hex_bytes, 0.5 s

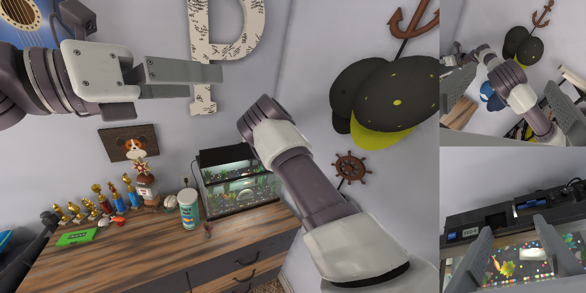R 138 369 724, -24 63 74, 95 0 31, 59. L -40 29 255, 84 7 55, 54 -30 -79, 104. Camera 829, 0 49 87, 100 0 0

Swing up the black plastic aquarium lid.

8C980B8F580281D80F82F7FF8028017FF800800000
